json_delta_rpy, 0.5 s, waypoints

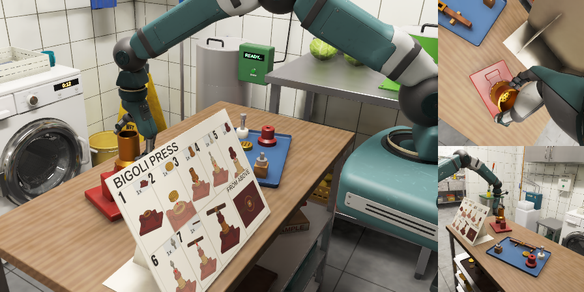R 669 215 159, 59 11 -80, -78 -14 -60, 73, tips 15 3 124, 21 91 126, 4 90 125. Base. Camera -86 809 617, 56 -70 -44, -78 -63 3

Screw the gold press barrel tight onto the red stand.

{"arm": {"position": {"x": -0.5, "y": 2.5, "z": -0.8}, "rotation": {"roll": 0.4, "pitch": 0.2, "yaw": -50.5}, "grip": 0.58, "thumb": {"thumb_x": 0.5, "thumb_y": 3.5, "thumb_z": 1.0}, "index": {"index_x": 0.1, "index_y": -3.7, "index_z": -0.1}, "middle": {"middle_x": 0.0, "middle_y": -4.6, "middle_z": 0.0}}}
